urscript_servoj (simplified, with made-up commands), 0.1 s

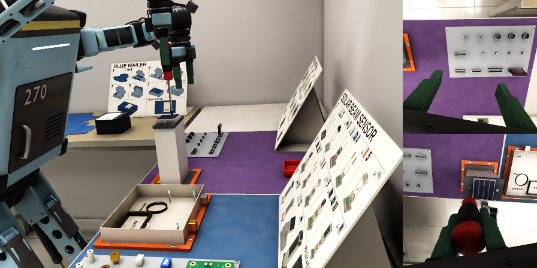R joints 142 -4 -102 78 -55 84 61, 418 94 342, -2 0 -100, 28 -96 0, 29. L joints 113 67 -84 120 95 -97 39, 408 324 243, 1 1 -100, 25 97 1, 76. Torso joints 460. Base. Camera 723 -927 428, -21 94 -28, 98 19 -9
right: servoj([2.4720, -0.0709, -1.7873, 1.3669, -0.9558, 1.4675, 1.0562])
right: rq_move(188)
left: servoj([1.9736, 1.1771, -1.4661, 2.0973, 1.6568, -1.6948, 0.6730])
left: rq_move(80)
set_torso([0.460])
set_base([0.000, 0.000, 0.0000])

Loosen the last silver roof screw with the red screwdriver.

right: servoj([2.4166, -0.0663, -1.7261, 1.3664, -1.0292, 1.5160, 0.6185])
right: rq_move(254)
left: servoj([1.9728, 1.1761, -1.4668, 2.0951, 1.6563, -1.6943, 0.6718])
